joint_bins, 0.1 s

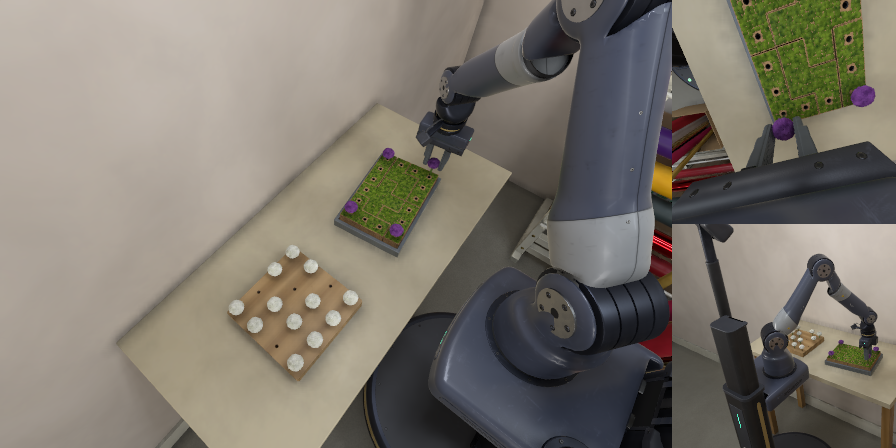R joints 38 45 92 1 42 44, 410 -270 101, 1 0 -100, 99 13 1, 28. Torso joints 540. Base. Camera 228 332 770, 33 -40 -86, -78 -63 -1

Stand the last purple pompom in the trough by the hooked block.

128 128 128 128 128 128 44 128 128 128 128
